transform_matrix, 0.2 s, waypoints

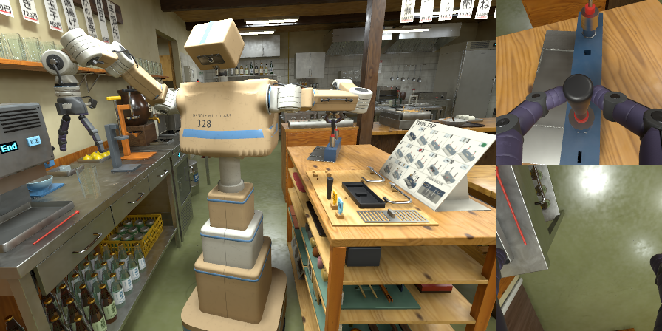R 488 -283 1140, 0 0 -100, 0 100 0, 126, tips 0 -74 146, 0 74 147. L -510 469 1079, -77 2 -64, 2 100 0, 18, tips 0 17 144, 0 -17 146. Base. Camera 1057 410 1296, -91 -28 -30, -28 96 -4
right matrix: -1.000 -0.001 -0.002 0.488 -0.001 1.000 0.000 -0.283 0.002 0.000 -1.000 1.140; gripper: 0.126; thumb: 0.000 -0.074 0.146; index: 0.000 0.074 0.147
left matrix: -0.639 0.022 -0.769 -0.510 0.015 1.000 0.016 0.469 0.769 -0.002 -0.639 1.079; gripper: 0.018; thumb: 0.000 0.017 0.144; index: 0.000 -0.017 0.146
base: 0.000 0.000 0.000

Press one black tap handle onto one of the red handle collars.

right matrix: -1.000 -0.001 -0.002 0.487 -0.001 1.000 -0.001 -0.282 0.002 -0.001 -1.000 1.140
left matrix: -0.646 0.022 -0.763 -0.511 0.014 1.000 0.016 0.470 0.763 0.000 -0.646 1.080; gripper: 0.003; thumb: 0.000 -0.009 0.131; index: 0.000 0.023 0.122
